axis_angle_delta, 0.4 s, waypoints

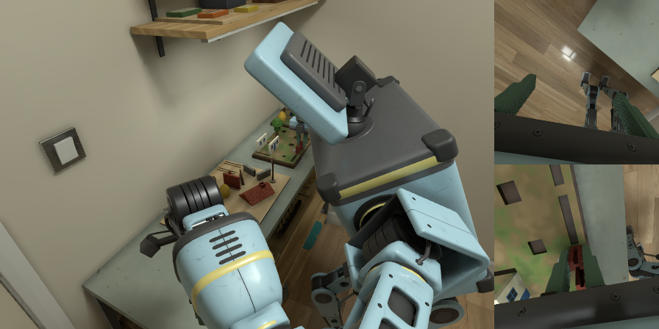R 177 -571 51, 0 0 -100, -91 42 0, 18. L 408 301 244, -1 0 -100, 0 -100 0, 110. Base. Camera 290 624 741, 10 -82 -56, -100 -9 -4

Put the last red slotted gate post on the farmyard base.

right position: 0.0 0.0 -0.3; rotation: 0.68 0.71 0.19 0.1; gripper: 0.7
left position: 0.0 0.0 0.0
base: 0.0 0.0 0.0
